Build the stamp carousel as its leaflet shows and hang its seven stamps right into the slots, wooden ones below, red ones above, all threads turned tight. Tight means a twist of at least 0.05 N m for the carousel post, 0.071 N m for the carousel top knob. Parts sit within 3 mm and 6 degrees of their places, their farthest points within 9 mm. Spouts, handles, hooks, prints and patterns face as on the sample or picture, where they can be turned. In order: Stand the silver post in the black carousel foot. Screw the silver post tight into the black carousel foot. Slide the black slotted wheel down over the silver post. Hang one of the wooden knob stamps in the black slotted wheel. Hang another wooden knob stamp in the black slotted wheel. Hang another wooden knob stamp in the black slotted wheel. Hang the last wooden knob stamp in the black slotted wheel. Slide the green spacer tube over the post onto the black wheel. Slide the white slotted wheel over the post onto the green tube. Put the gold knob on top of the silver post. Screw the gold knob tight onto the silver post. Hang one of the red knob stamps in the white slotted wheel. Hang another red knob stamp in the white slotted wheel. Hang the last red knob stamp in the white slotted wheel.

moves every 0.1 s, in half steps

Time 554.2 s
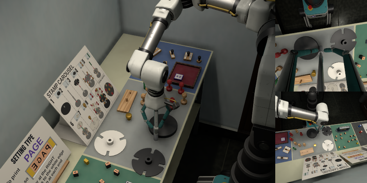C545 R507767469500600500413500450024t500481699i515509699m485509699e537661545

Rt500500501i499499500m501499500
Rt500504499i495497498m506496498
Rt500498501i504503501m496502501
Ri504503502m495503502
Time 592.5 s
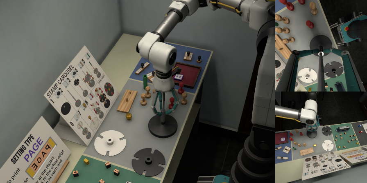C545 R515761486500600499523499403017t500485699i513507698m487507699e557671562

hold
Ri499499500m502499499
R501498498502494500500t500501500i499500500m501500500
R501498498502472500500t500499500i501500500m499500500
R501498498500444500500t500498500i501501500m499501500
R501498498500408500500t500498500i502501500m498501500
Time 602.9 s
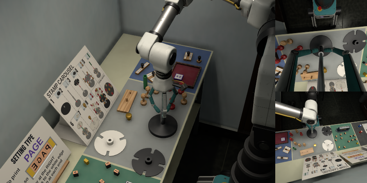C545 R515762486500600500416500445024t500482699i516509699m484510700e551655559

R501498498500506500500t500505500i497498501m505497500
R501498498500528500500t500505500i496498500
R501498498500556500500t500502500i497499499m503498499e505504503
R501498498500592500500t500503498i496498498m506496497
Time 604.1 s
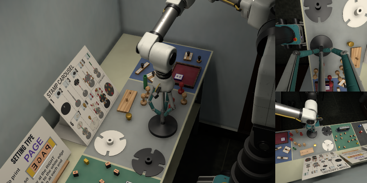C545 R515762486500600500451500587015t500487699i514506700m488506700e553659560

R500500498502654500500e505514503
R500500498502654500500i493500498m506497498
R500500498502654500500
R500498498500656500500
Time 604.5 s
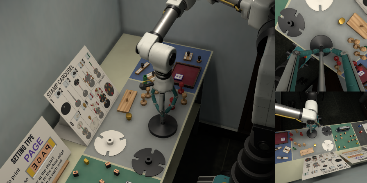C545 R515762486501600500521500598015t500486700i513507700m488507699e553662560

R501498498500656500500e509516504
R501498498500656502500m504493498
R501498498502654500500
R501498498502654500500
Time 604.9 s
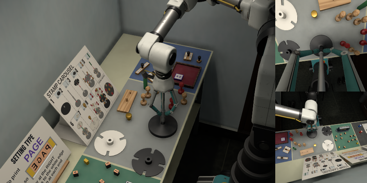C545 R515762486500600500587500550015t500486700i513508700m489508699e554664561

R501498498502654500500e507516504
R501498498502654500500i494498498m504496498
R501498498500654500500
R501498498500654500500
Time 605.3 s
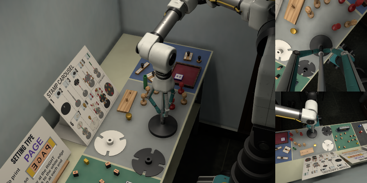C545 R515762486500600500592500461015t500486700i513507699m488507699e555667561

R502500500500652500500e512520506
R501500498502636500500
R501498498502614500500
R501498498502576500500
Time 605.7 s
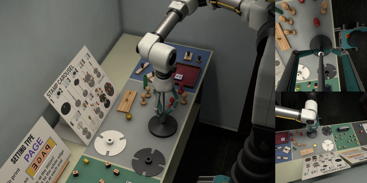C545 R515762486500600500540500408015t500486700i512507699m488508699e556670562

R501498498500542500500
hold
hold
hold
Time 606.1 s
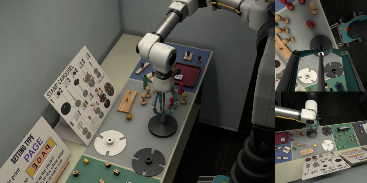C545 R515762486500600500523500403015t500486700i512507699m488508699e556671562

hold
Rt500507497i493497498m506493498
R501498498500502500500t500511496i488494496m511490496
R501498498500506500500t500514495i485492494m514488494
R501500498500510500500
R501500498500518500500
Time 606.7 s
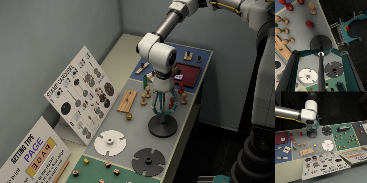C545 R515762486500600500521500402014t500486699i512506699m489508699e556671562

R501500498500526500500m513488494
R501500498500534500500
R501500498502538500500
R501502498502540500500
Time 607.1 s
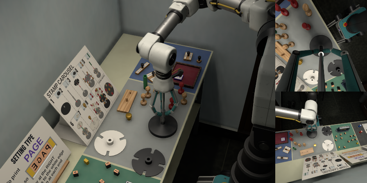C545 R515762486500600500505500400014t500486699i512506699m489508699e557672562

R501502498500540500500
R501502498500542500500m512486494e504502501
R501502498500542500500
R501502498500542500500i484496494m511485494
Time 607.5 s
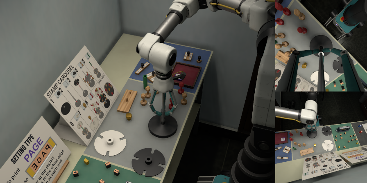C545 R515762486500600500483500401014t500486699i513504699m490509699e557673562

R501502498500542500500
R501500498500540500500i483498495m509483495
R501500498502538500500
R501500498502530500500i483500495m509481494e509516504
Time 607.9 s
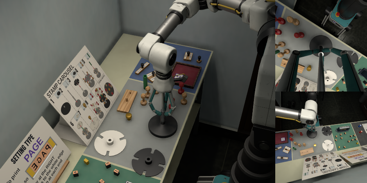C545 R515762486500600500465500406014t500486699i512503698m491509699e557674562

R500500498500524500500e511524502
Ri483501496m509480494
hold
Ri483502496
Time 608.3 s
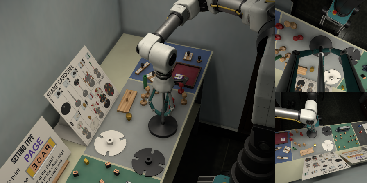C545 R515762485501600499454500411013t500486699i512503699m491510699e558676562

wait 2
Rt500507498i492501498m505491498
Rt500499500i500499500m501500500
Ri501500500m499500500
Rt500499500i501500500m498500500
Rt500498500i501501500m497500500
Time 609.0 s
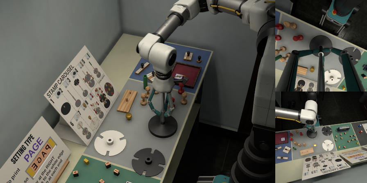C545 R515762486500600500453500412018t500484699i514504699m489511700e558677562

Rt500497500i502502500m497501500
R501492498t500492500i508507500m492503500
R501480498t500488500i511509500m488504500
R501456498t500491500m490502500e507496504
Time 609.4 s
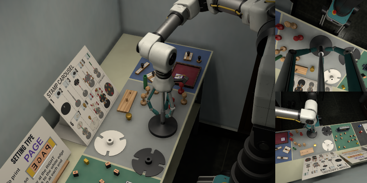C545 R515761486500600500453500412040t500473699i523512699m479515700e558676562

R500430498e510498506
R500398498m498500500e507500504
R501372498i500501500e504506501
R501354498e496524491
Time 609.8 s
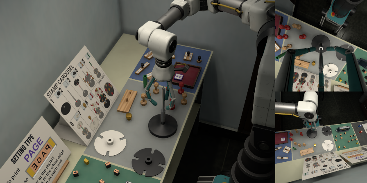C545 R515748486500600499453500412045t500471699i525514699m475515700e559676562

R501352496e484548475
R496372482502496500500e465562457
R492402465502492500500e448556444
R483442434502484500500e431514440
